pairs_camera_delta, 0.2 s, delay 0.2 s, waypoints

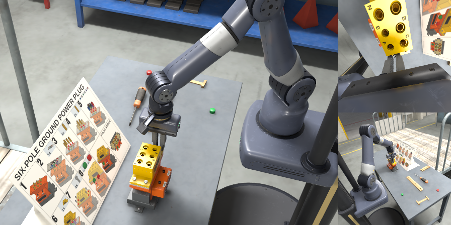R -31 98 1258, -4 74 67, -96 -21 17, 10. Base. Camera 1893, 4 -74 -68

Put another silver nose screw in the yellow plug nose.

position x=+0 y=+2 z=+1 rotation rx=+0.5 ry=+0.1 rz=-0.1 grip=-3 | base forward=+0 left=+0 turn_left=+0.0
